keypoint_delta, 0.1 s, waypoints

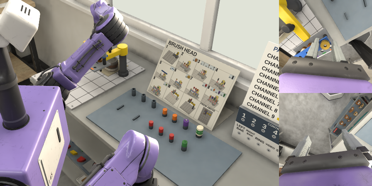R -5 668 402, 0 100 0, 3 0 100, 94. L -169 741 1284, 0 100 0, -2 0 -100, 38. Base. Camera 1001, 0 61 79, 100 0 0

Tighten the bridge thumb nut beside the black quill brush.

R500500500 L500501500535500511465500489 B500500500
